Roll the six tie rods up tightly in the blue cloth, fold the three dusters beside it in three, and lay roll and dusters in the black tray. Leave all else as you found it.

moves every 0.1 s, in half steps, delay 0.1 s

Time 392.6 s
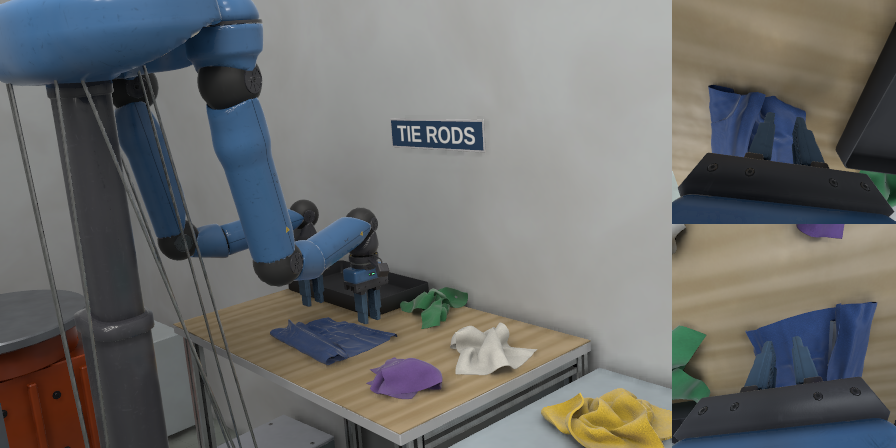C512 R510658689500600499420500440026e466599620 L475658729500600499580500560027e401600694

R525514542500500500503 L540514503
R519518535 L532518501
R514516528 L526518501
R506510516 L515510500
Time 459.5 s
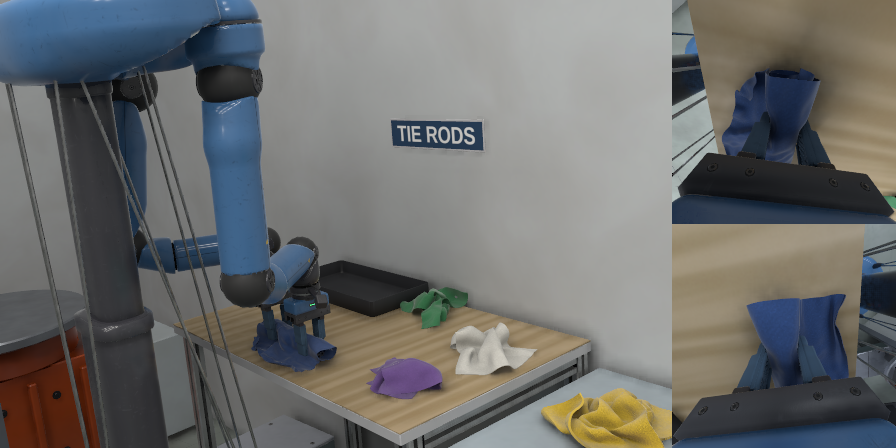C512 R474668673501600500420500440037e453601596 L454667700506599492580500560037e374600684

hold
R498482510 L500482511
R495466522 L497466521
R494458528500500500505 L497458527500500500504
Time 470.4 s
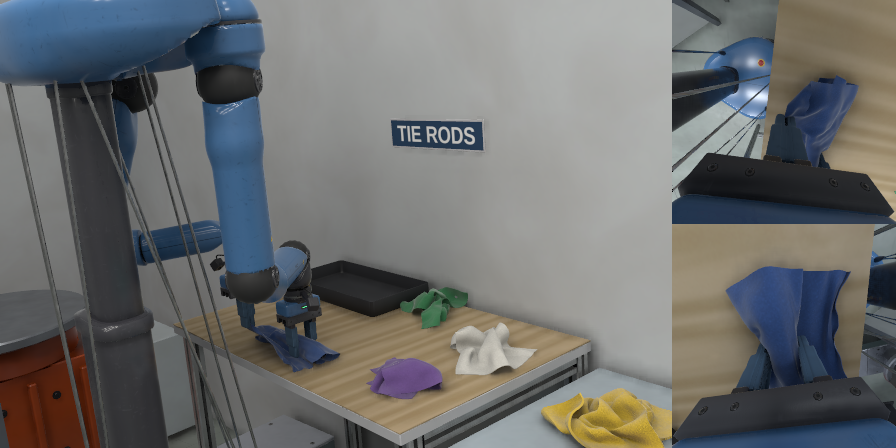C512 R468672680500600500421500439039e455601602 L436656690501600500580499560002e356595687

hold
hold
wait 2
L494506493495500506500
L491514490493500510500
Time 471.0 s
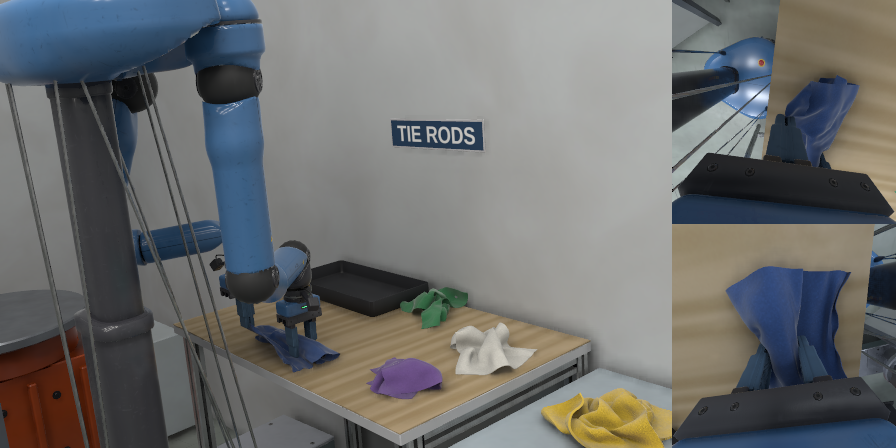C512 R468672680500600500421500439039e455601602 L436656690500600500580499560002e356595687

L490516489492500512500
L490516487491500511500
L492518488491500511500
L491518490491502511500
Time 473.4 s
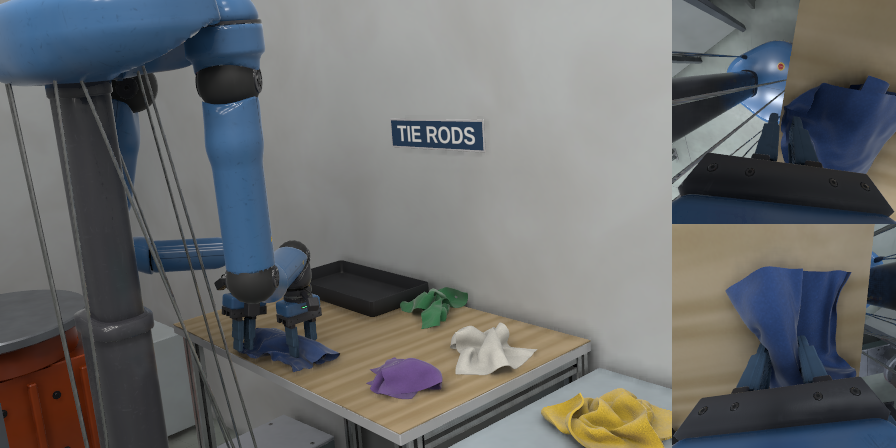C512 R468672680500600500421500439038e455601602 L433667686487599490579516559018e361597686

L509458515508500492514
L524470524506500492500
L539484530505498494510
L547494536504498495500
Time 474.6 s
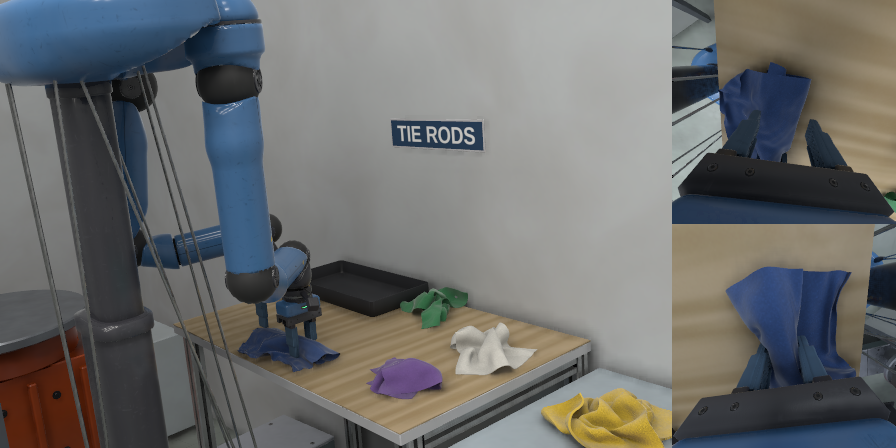C512 R468672680500600500421500439038e455601602 L453660703500600500579501561064e375600685

hold
hold
L500500500
L500502500
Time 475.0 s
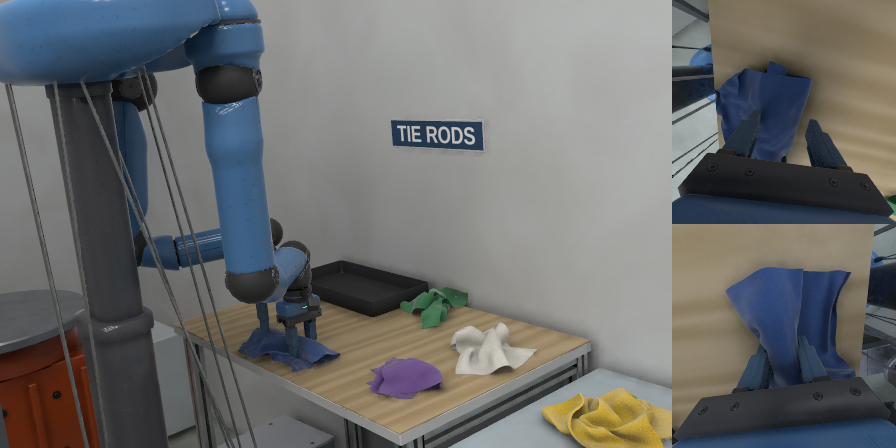C512 R468672680500600500421500439038e455601602 L453662703500600500579500561064e375600685

L500508500
R500500500500500500505 L500516500
L502520501
L502518501
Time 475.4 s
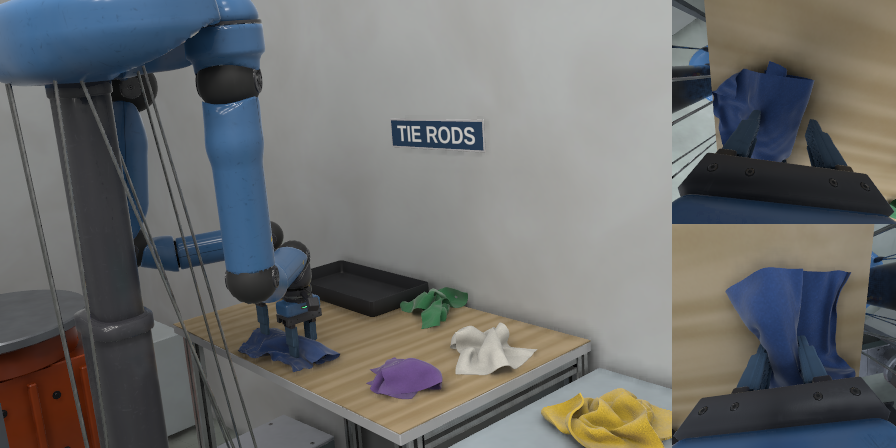C512 R468672680500600500421500439038e455601602 L453664703500600500579500561064e375600685

L500510500
hold
hold
hold
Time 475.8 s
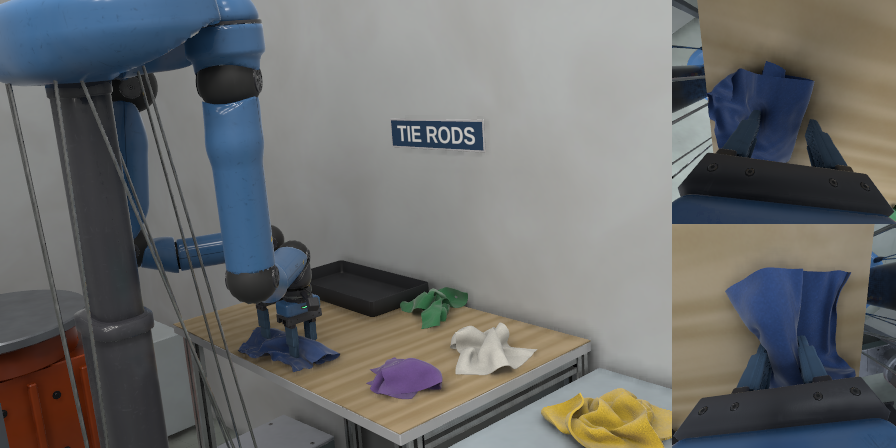C512 R468672680500600500421500439038e455601602 L453666703500600500579500561064e375600685

hold
L500506500
L500512500
L500514500
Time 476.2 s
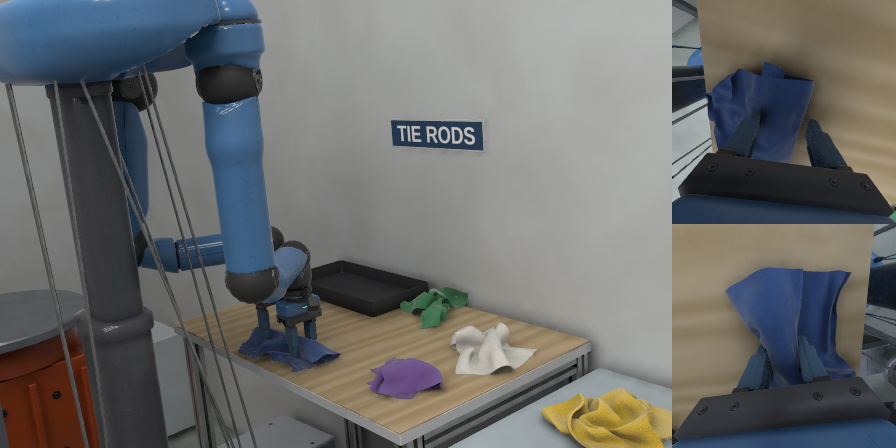C512 R468672680500600500421500439038e455601602 L453667703500600500579500561064e375600685

L500514500
hold
hold
L500500500
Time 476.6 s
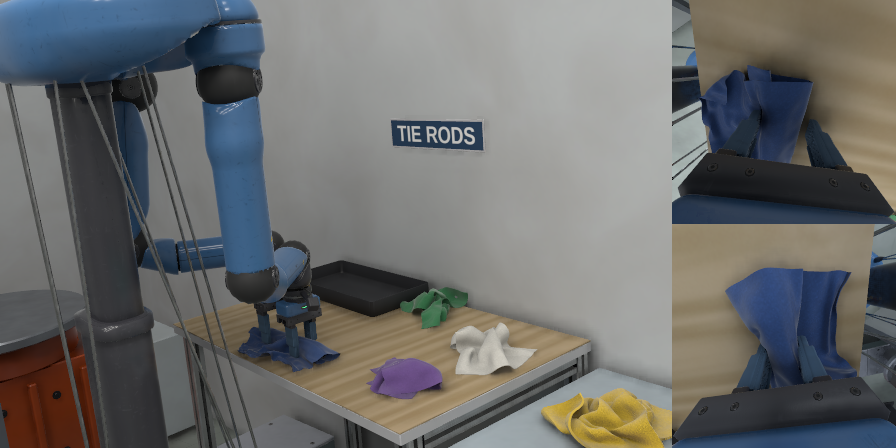C512 R468672680500600500421500439038e455601602 L453670703500600500579500561064e376600685

hold
hold
L500502500
L500506500
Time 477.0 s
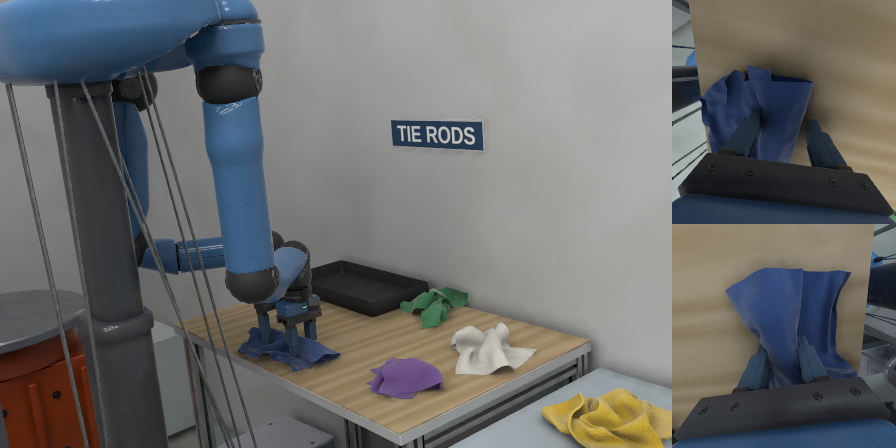C512 R468672680500600500421500439038e455601602 L453670703500600500579500561064e376600685

L500508500
L500508500501500498495
R500500500500500500505 L498506499
R500500500500500500505
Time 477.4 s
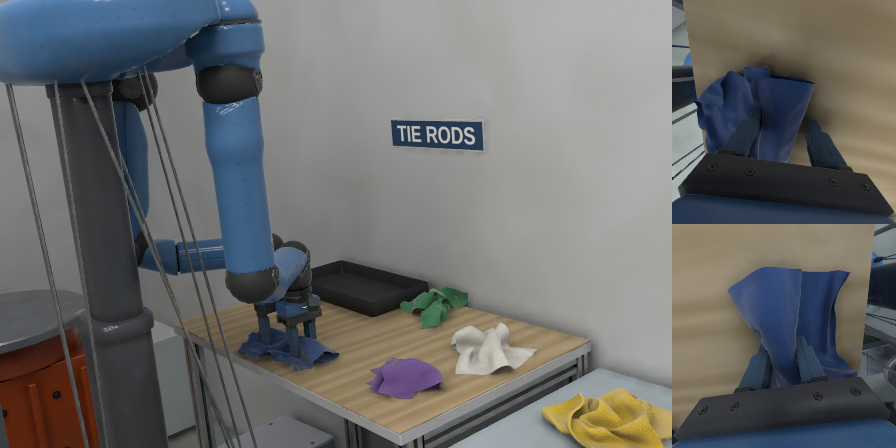C512 R468672680500600500421500439035e455601602 L453671703500600500579500561064e376600685

L496500498
R500500500500500500505 L496500498500500500495
L499500497
L499500497500500500495
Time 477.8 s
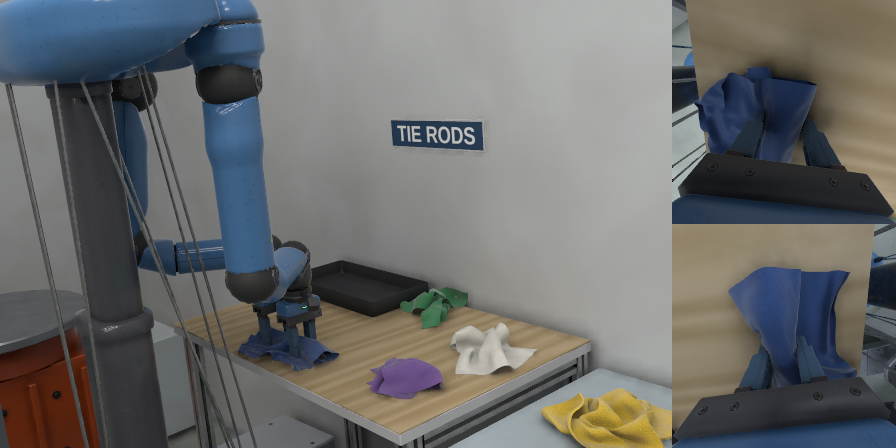C512 R468672680500600500421500439035e455601602 L452672702500600500579500561054e375600685

hold
L498500499500500500495
L498500499
L498500499500500500495
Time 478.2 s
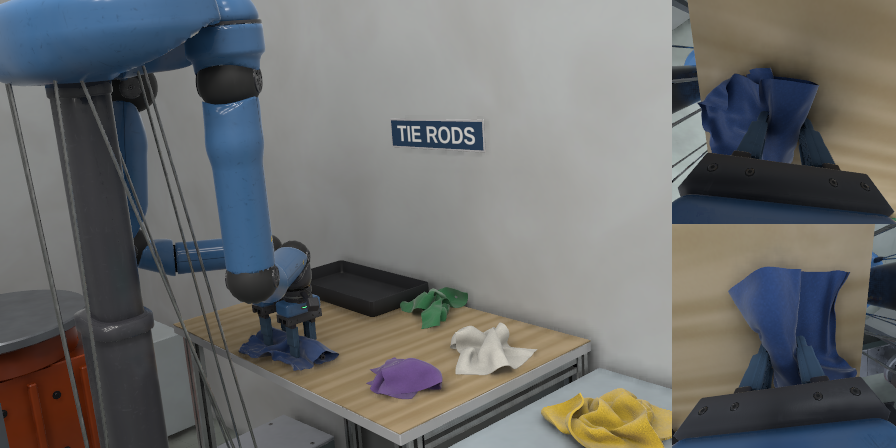C512 R468672680500600500421500439035e455601602 L452672702500600500579500561044e375600685

L498500499
L500500500500500500495
L500500500
R501500498500500500505
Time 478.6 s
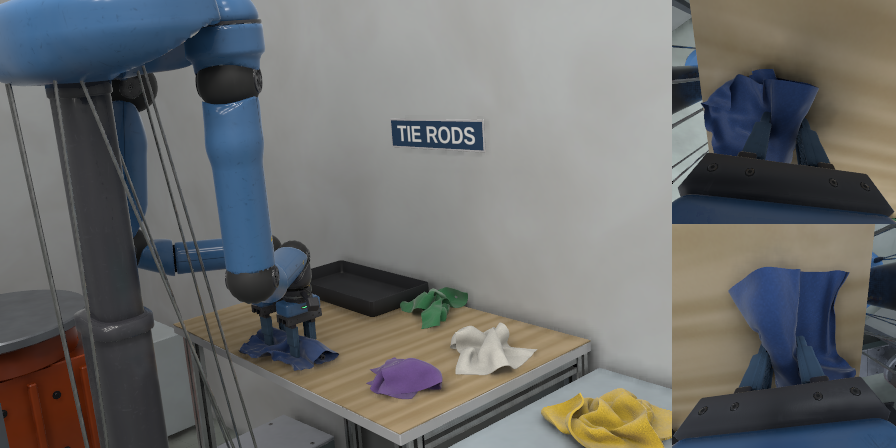C512 R468672680500600500421500439034e455601602 L451672702500600500579500561036e374600685

L500500500500500500495
hold
L500500500502500501505
hold
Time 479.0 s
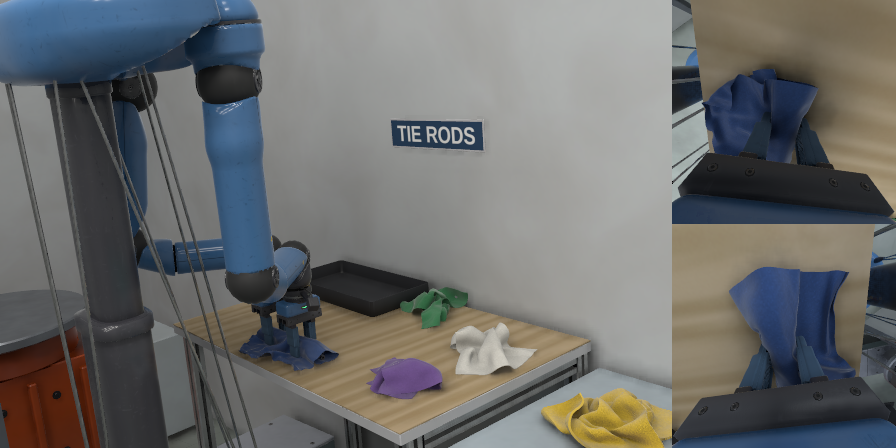C512 R468672680500600500421500439034e455601602 L451671702500600500579500561035e374600685

R500500500500500500505 L500502500500500500505
hold
hold
hold
R500500500502500501510
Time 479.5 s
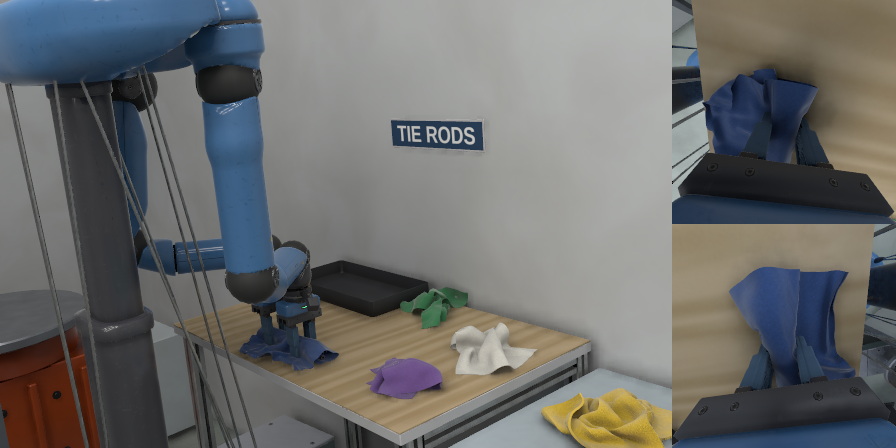C512 R468672680500600500421500439034e455601602 L451671702500600500579500561035e374600685

R500500500502500501506
R500498500500500500500
hold
hold
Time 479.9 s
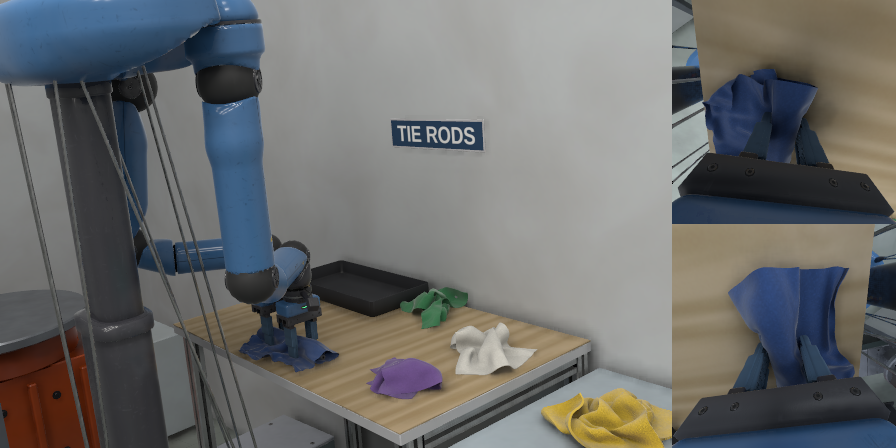C512 R468671680500600500421500439044e455601602 L451671702500600500579500561035e374600685

hold
R500500500500500500510
R500498500
R500490500500500500511
R503476499
R503464497500500500513 L500502500501500498505
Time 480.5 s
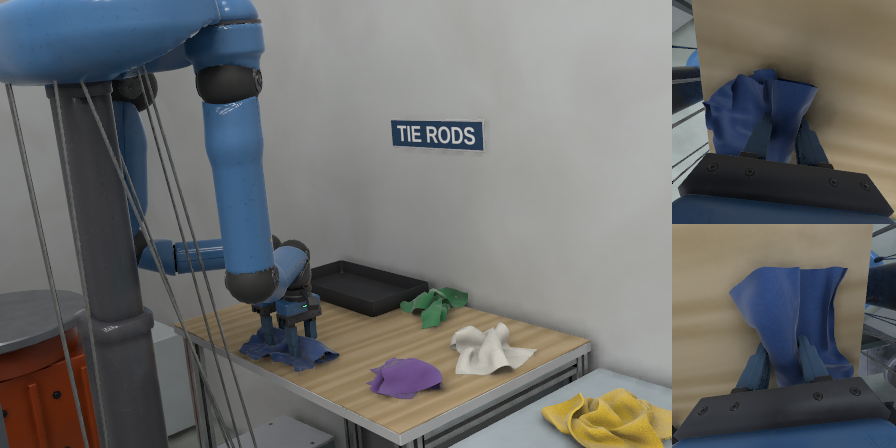C512 R468671680500600500421500439040e455601602 L451671702500600500579500561035e374600685

R502462496
R499462493
R499464487
R493474475500500500495
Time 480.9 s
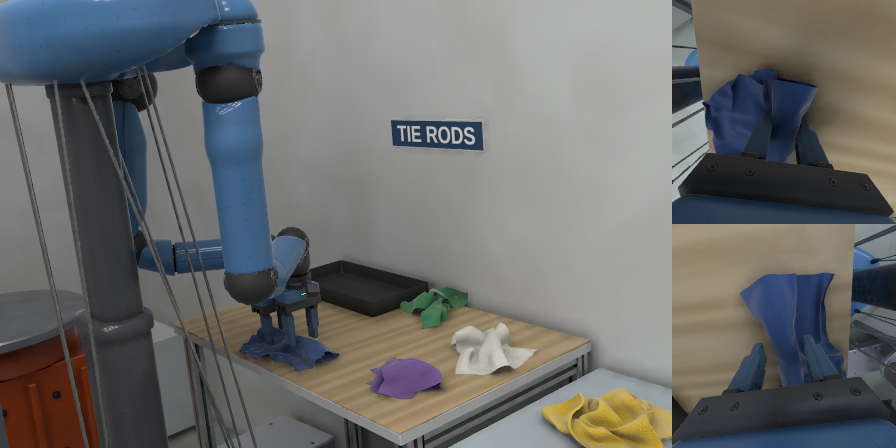C512 R469662679500600500421500439053e455601600 L451671702500600500579500561034e374600685

R487488459500502500500
R483498449
R484500447500500500495
R485506454
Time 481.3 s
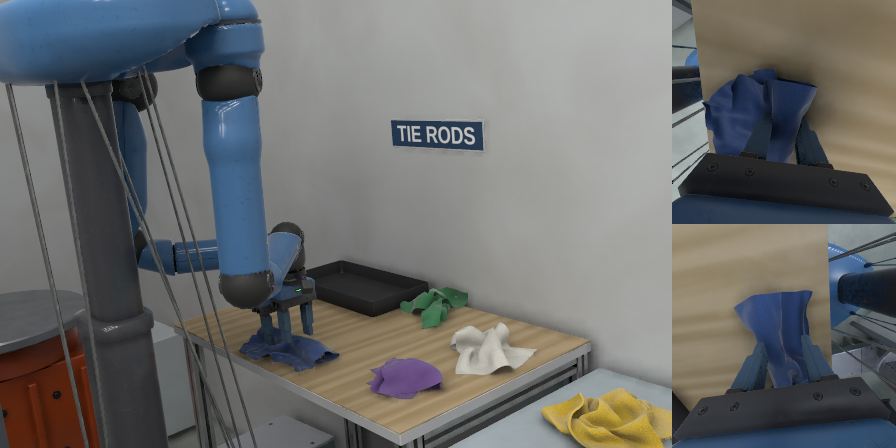C512 R466659671500600500420500440048e453600591 L451671702500600500579500561034e374600685

R487516466500500500495
R490522478
R493524486497502501495
R494520493
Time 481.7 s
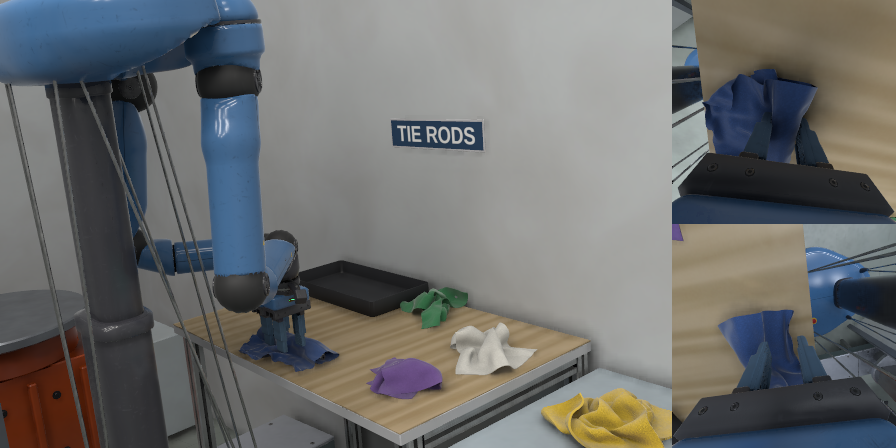C512 R463662662500600501420501440038e452599583 L451671702500600500579500561034e374600685

R498510499500500500497
R500502500
hold
hold
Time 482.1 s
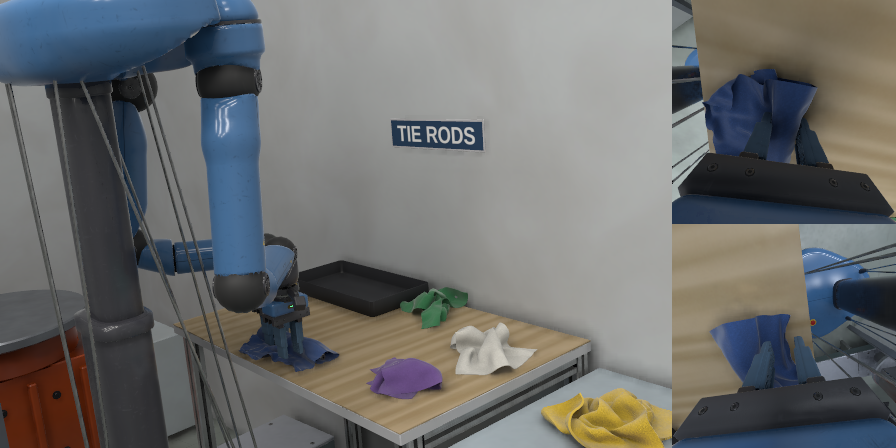C512 R463664661500600500420500440030e453599583 L451671702500600500579500561034e374600685

R495508506
R491518511500500500497
R491520511
R494520508
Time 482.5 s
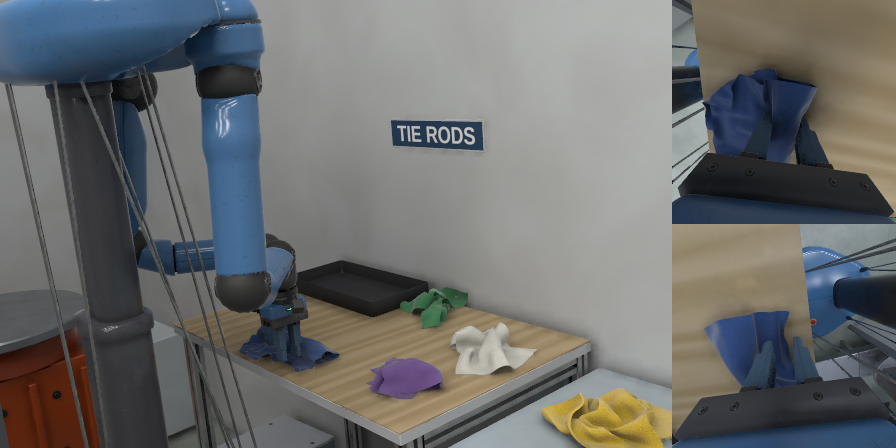C512 R461667663500600500420500440027e453599584 L451671702500600500579500561034e374600685

R496516505
R499514502
R500514500
R500514500500500500496
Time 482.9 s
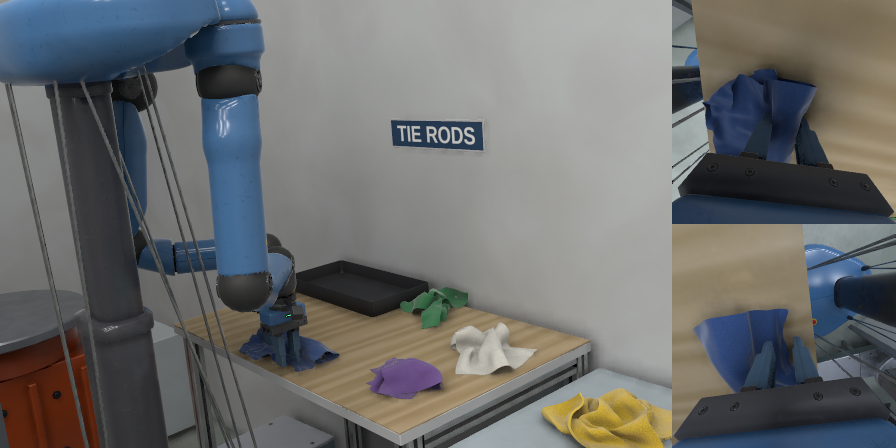C512 R461671664500600500420500440027e454599585 L451671702500600500579500561034e374600685

R502508501
R503502503500500500495
hold
R504502502500500500495
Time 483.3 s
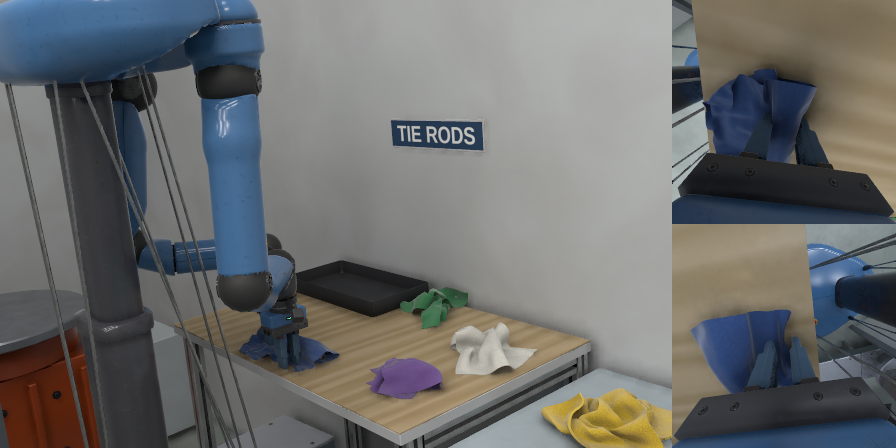C512 R461672664500600500420500440022e454599586 L451671702500600500579500561034e374600685

hold
R502502501500500500495
R504502502
R504502502499500502497
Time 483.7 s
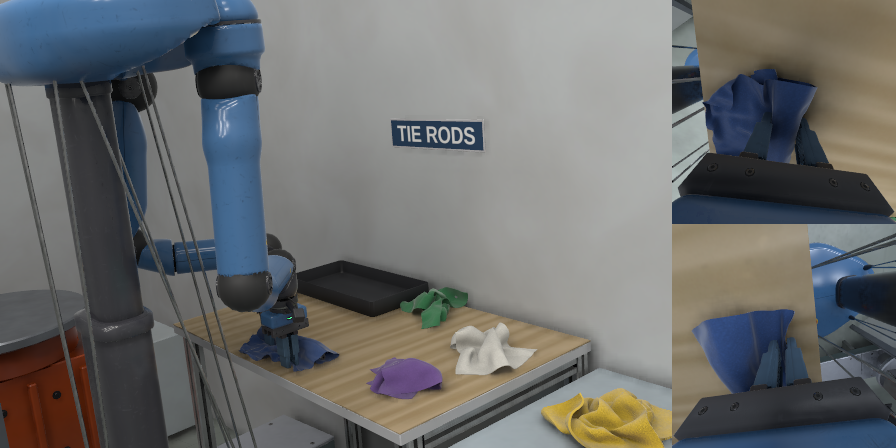C512 R462672664500600500420501440011e454599586 L451671702500600500579500561034e374600685

R504502502
R502502501500500500497
R504502502
hold
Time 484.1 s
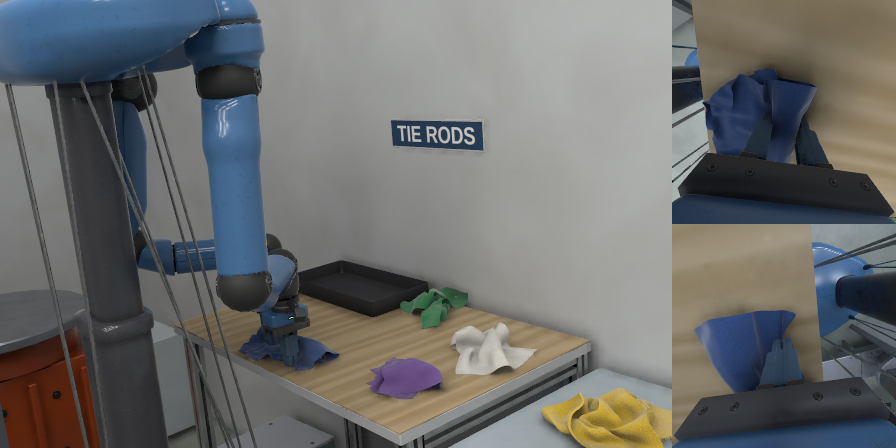C512 R462672665500600500420500440002e453600586 L451671702500600500579500561034e374600685

R502502501
R502502501500500500497
hold
hold
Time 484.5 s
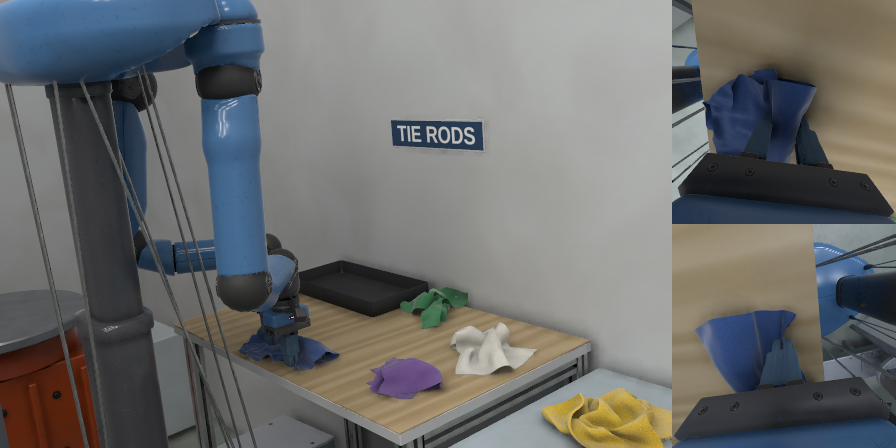C512 R462672665500600500420500440002e453600587 L451671702500600500579500561034e374600685

R500502500500500500505
hold
hold
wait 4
R501488498
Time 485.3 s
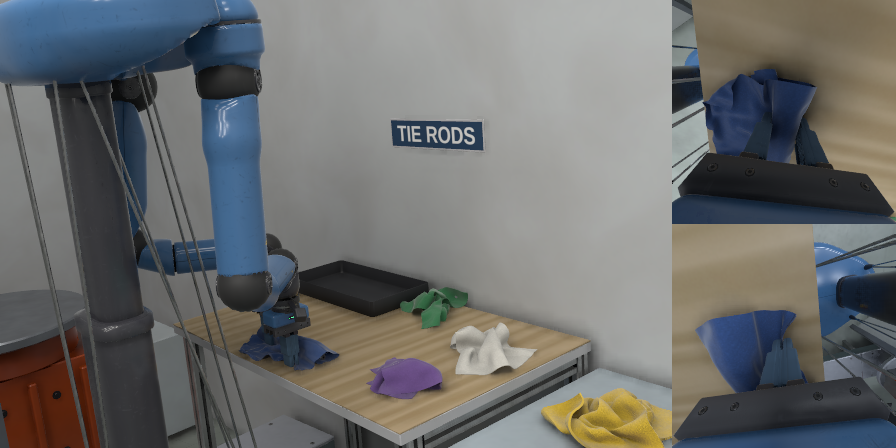C512 R462672665500600500420500440002e453600587 L451671702500600500579500561034e374600685

R499476497
R499470497
R498470499
R496470498
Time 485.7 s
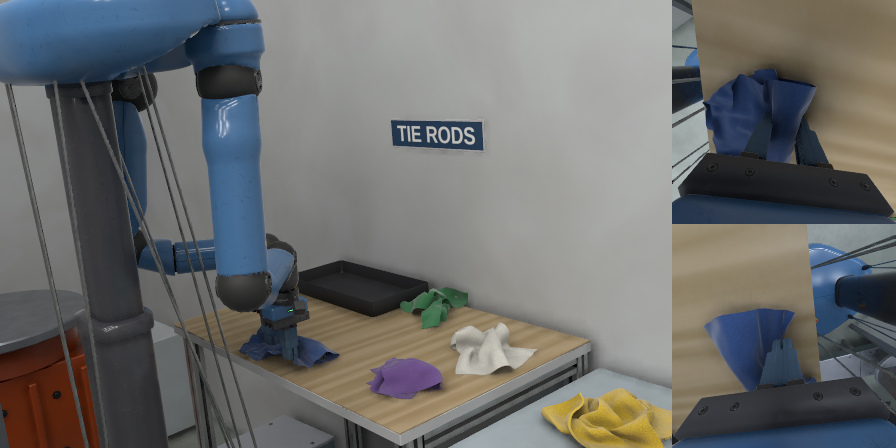C512 R462667665500600500420500440002e453599585 L451671702500600500579500561034e374600685

R497470497
R494474495497500503500
R490478493495500506500
R490482493494500508500
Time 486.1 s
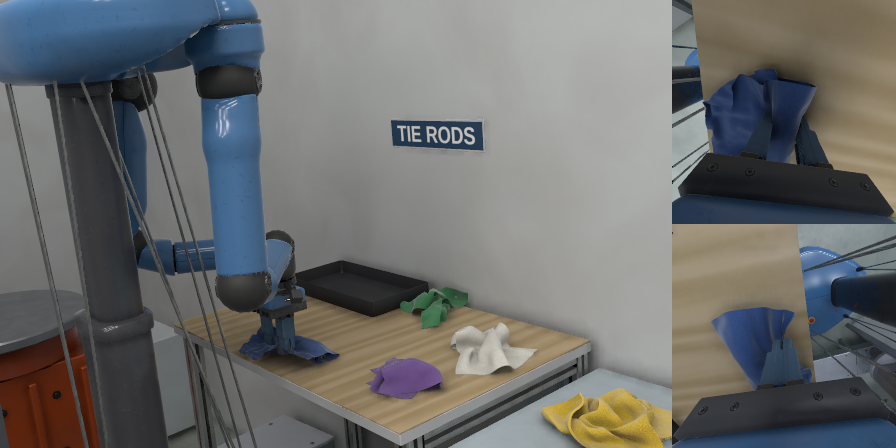C512 R461661664499600499420498440002e453599585 L451671702500600500579500561034e374600685

R489482491494500508500
R489482491494500508500
R489482491495500506500
R486482492495500506500
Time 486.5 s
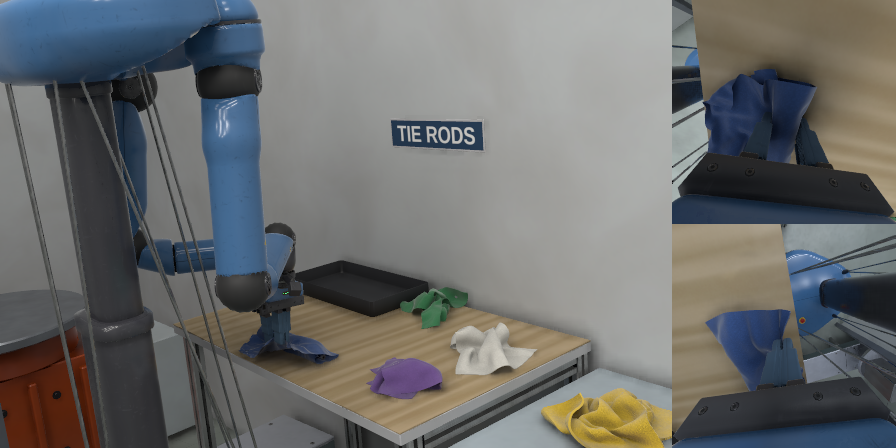C512 R458657661493600495420491440002e453599585 L451671702500600500579500561034e374600685

R488484492493498506500
R493490497496498505500
hold
hold
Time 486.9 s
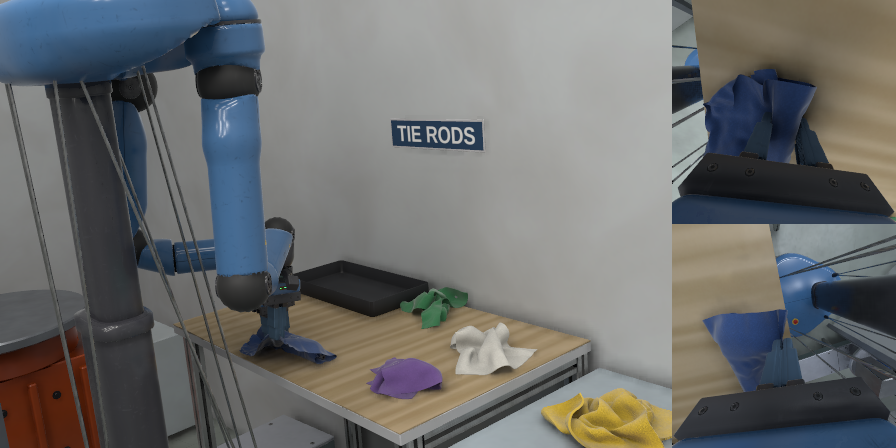C512 R456654660489599492421486440002e453599586 L451671702500600500579500561034e374600685

hold
R498496495499502502500
R495492491496502505500
R494492489496500505500
R495492491496498505500
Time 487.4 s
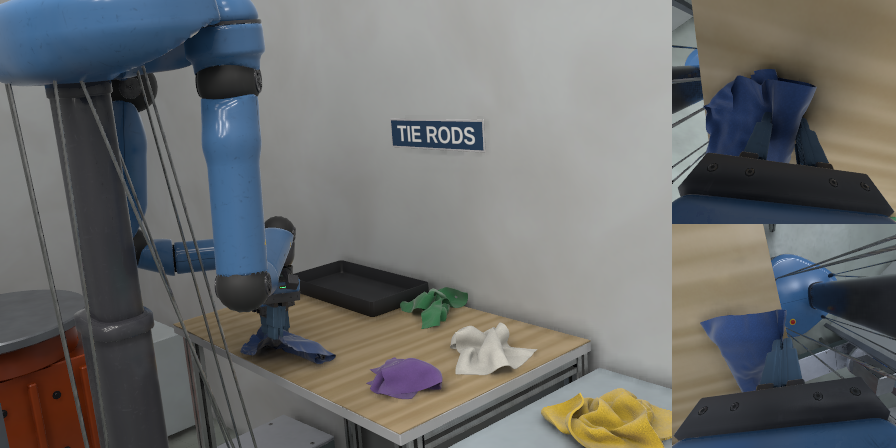C512 R455653659487599490421484441002e453599586 L451671702500600500579500561034e374600685

R493490490496500505500
R493490490496500505500
hold
R500498496 L499504502500500500500
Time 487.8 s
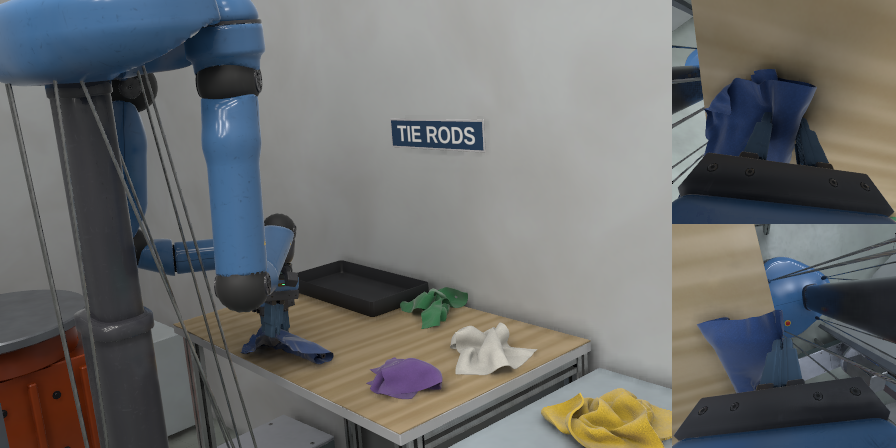C512 R454651657484598488422480441002e453599585 L451671702500600500579500561034e374600685

R501500498499500502500
hold
hold
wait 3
R499508497
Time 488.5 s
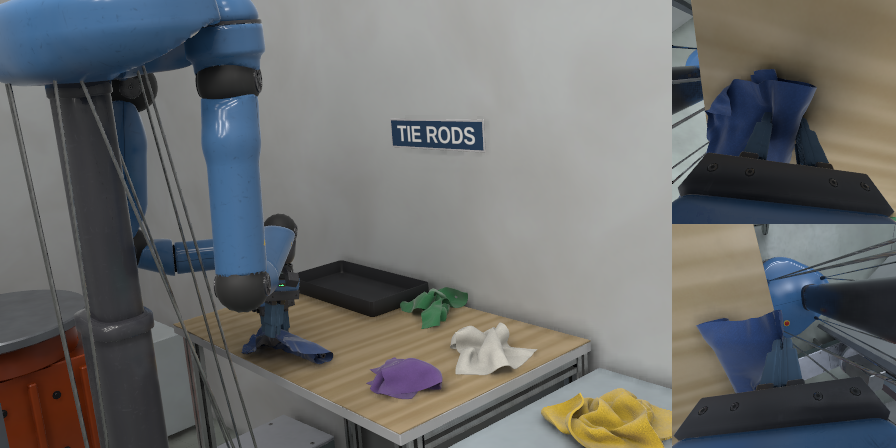C512 R454651657483598488422479441002e453599585 L451671702500600500579500561034e374600685

R497518497497500501500
R495524496
R496524498498500504500
R496522498
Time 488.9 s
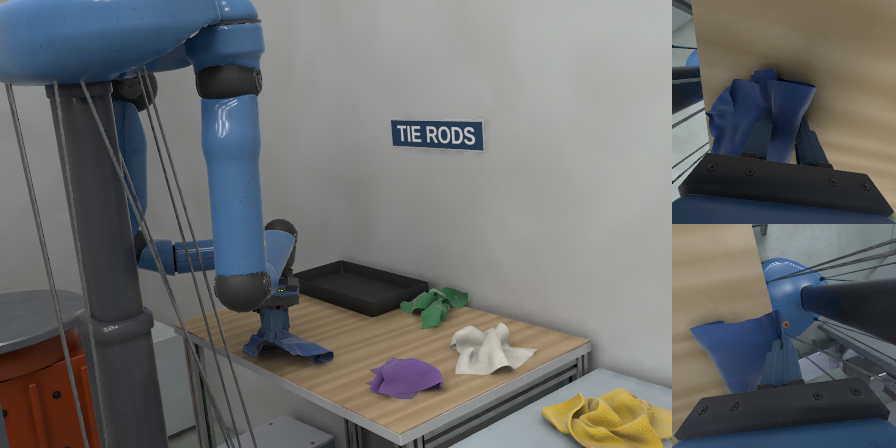C512 R454655656483598486422478441002e453599585 L451671702500600500579500561034e374600685

R498522499499500502500
R498524499
R500524500
R504522502
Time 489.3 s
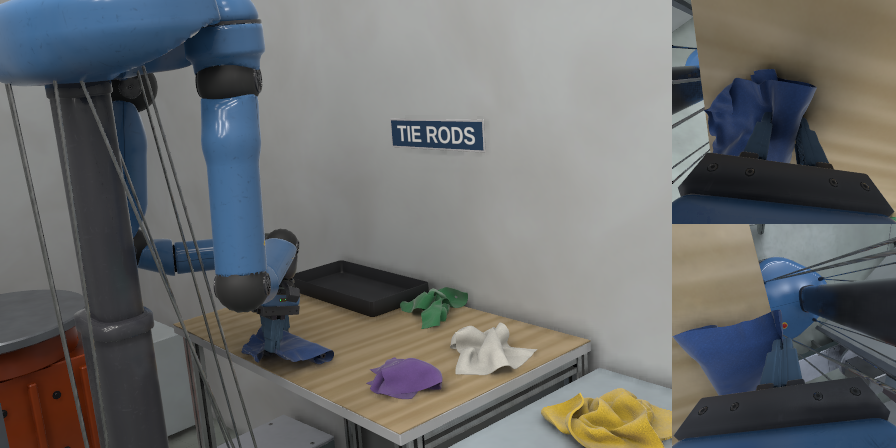C512 R453660656481597486422476442002e453599585 L451671702500600500579500561034e374600685

R505522502501500498500
R505524502
R505524504501500498500
R506522505503500497500
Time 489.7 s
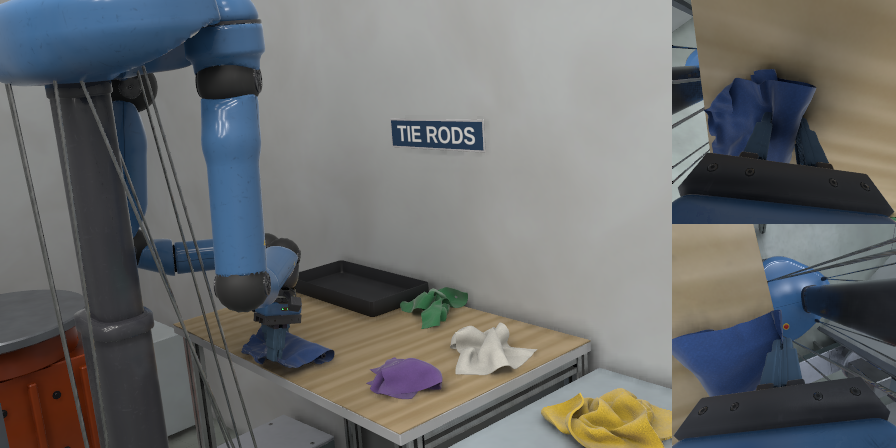C512 R454664656482597486422477441002e453599586 L451671702500600500579500561034e374600685

R507520503503500497516
R504512500
hold
R499500502
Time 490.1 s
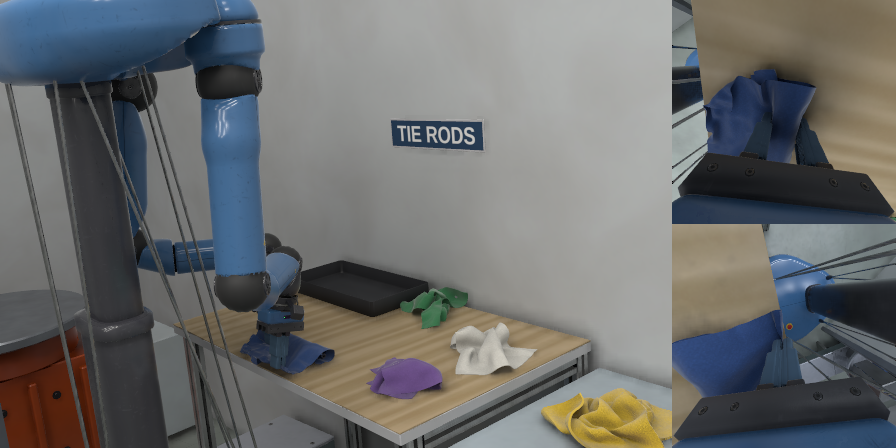C512 R455669657484598487422479441002e453599586 L451671702500600500579500561034e374600685

hold
hold
hold
hold
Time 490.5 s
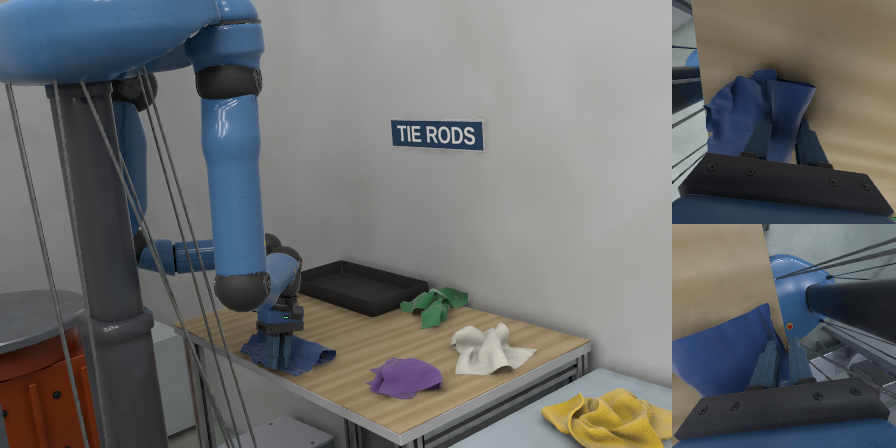C512 R455669657484598487422479441018e453599586 L451671702500600500579500561034e374600685

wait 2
R501482503501500498503
R500466504504500495507
R501458507505500494500
R506456511505500494510
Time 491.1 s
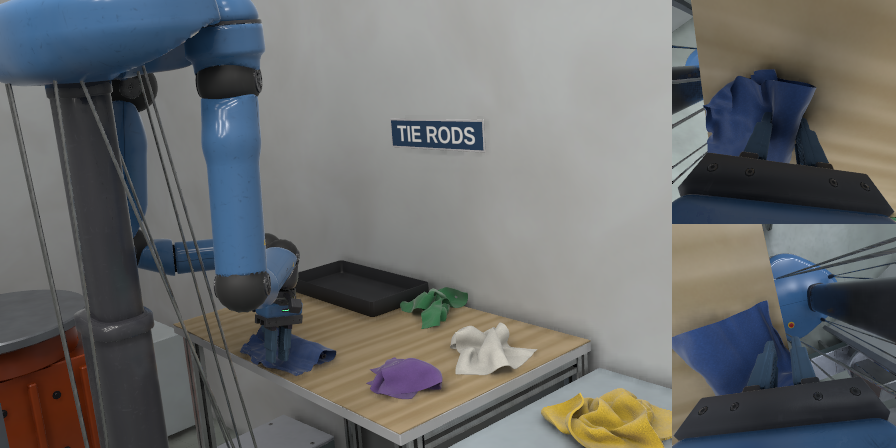C512 R455664657486598489421483441025e453599585 L451671702500600500579500561034e374600685

R519466522506500492500
R531478534506500492506
R539488541506500492500
R541496545506498492506
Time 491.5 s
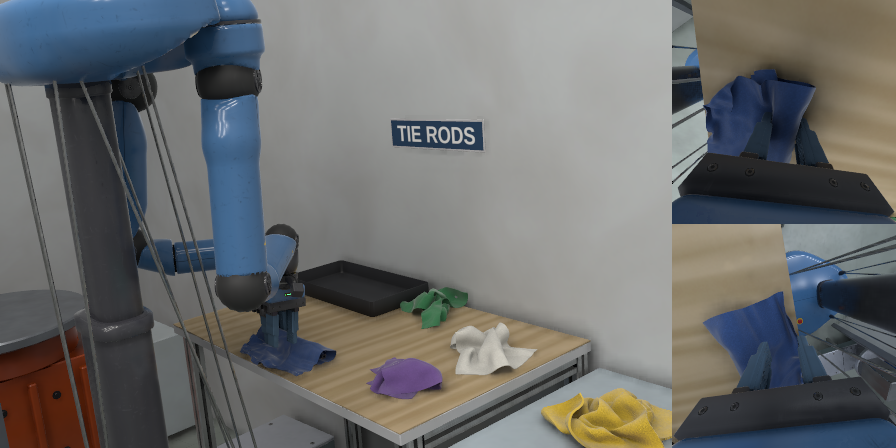C512 R459658662491599494421489440038e453600587 L451671702500600500579500561034e374600685

R541498545506498492500
R542498543506500492504
R537502536505500494500
R527508527505500494500
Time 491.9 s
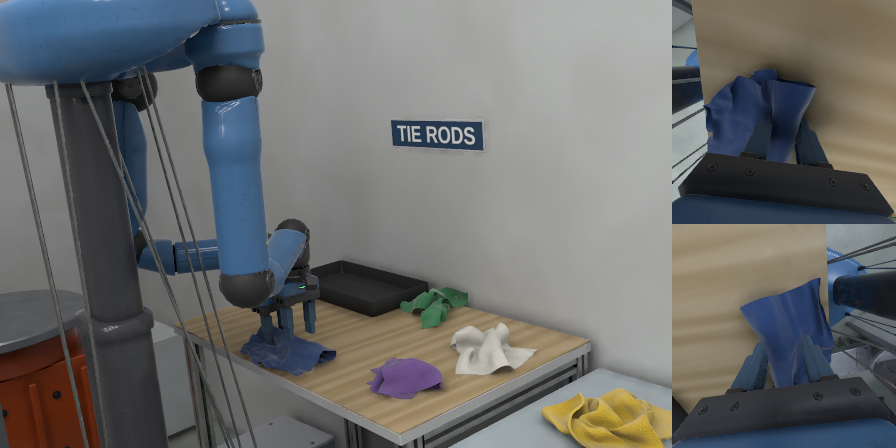C512 R469657673498600499421497439048e453601595 L451671702500600500579500561034e374600685

R515518515
R504522506
R500514500
R500504500
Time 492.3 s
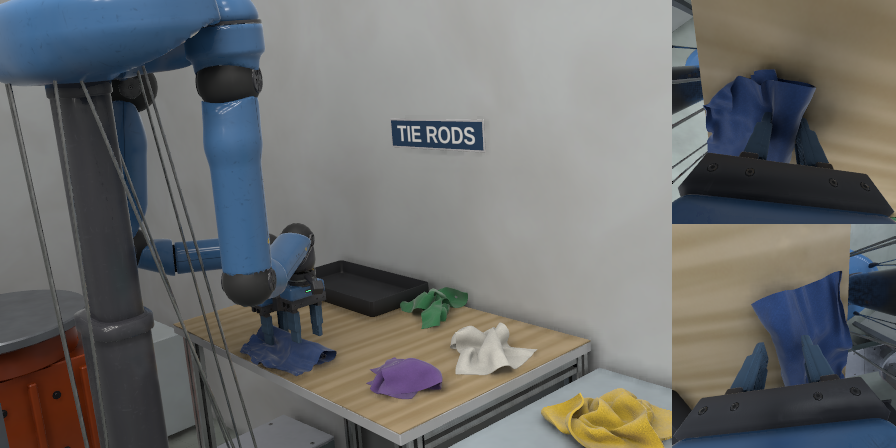C512 R472661675500600500421500439048e454601598 L451671702500600500579500561034e374600685

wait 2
R500506500
R498514499
R498518499
R498516499
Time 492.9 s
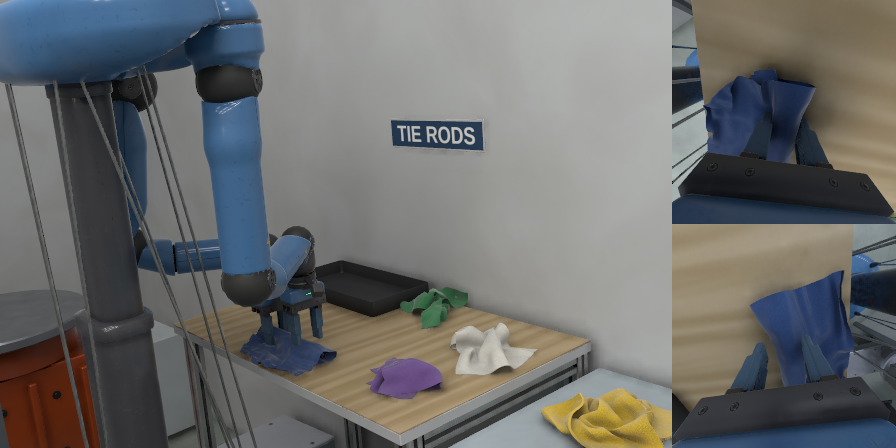C512 R472663675500600500421500439048e454601597 L451671702500600500579500561034e374600685

R498516499
R498514499
R500508500
hold
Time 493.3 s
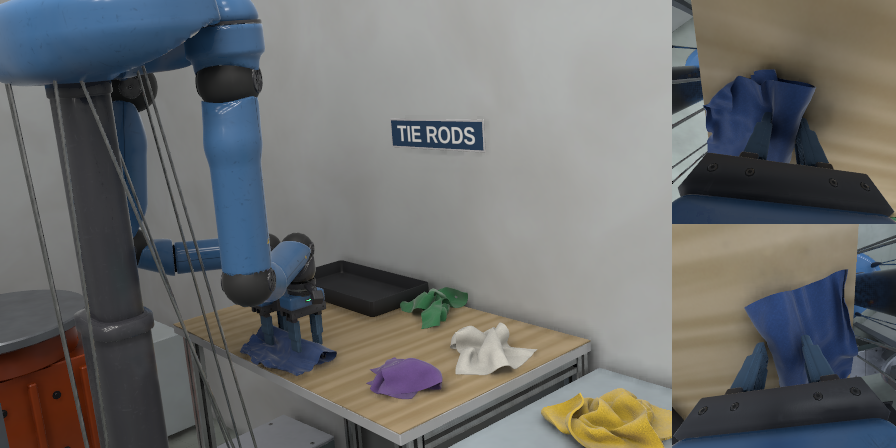C512 R471666675500600500421500439048e454601597 L451671702500600500579500561034e374600685

hold
R499506502
R500512500
R500514500
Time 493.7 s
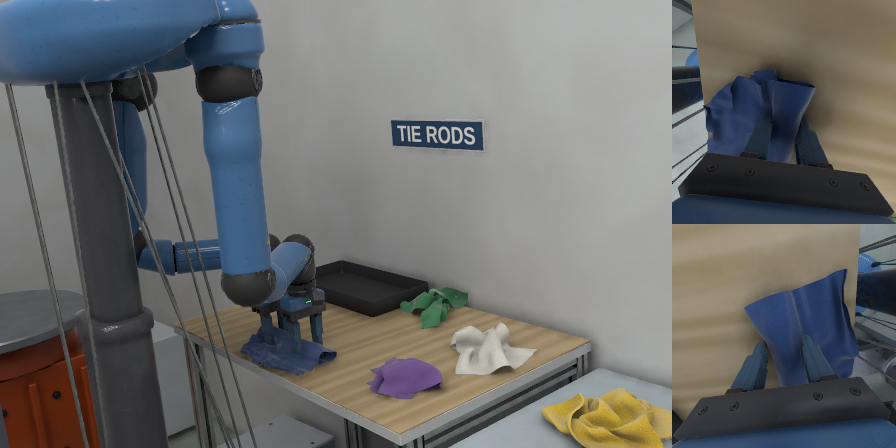C512 R471667675500600500421500439048e454601597 L451671702500600500579500561034e374600685

R500512500
R501506503
hold
R500500500
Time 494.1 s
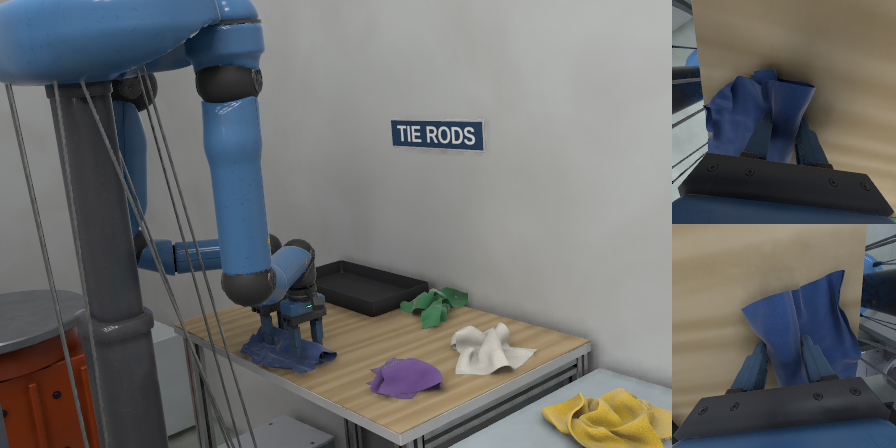C512 R471670675500600500421500439048e454601598 L451671702500600500579500561034e374600685

hold
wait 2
R500504500
R500508500
R500510500
